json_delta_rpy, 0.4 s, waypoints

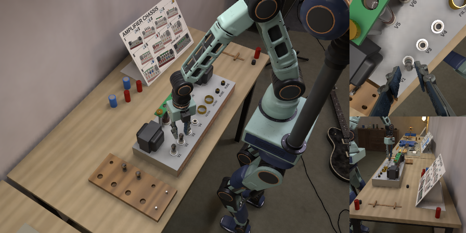R 324 250 965, 0 0 -100, -58 -81 0, 35. Base. Camera -54 912 2040, 32 -52 -79, -85 -52 0

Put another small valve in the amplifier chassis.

{"arm": {"position": {"x": -3.4, "y": 74.1, "z": 28.9}, "rotation": {"roll": 0.1, "pitch": -0.2, "yaw": 7.1}}, "base": {"forward": 0.1, "left": -0.1, "turn_left": 0.0}}
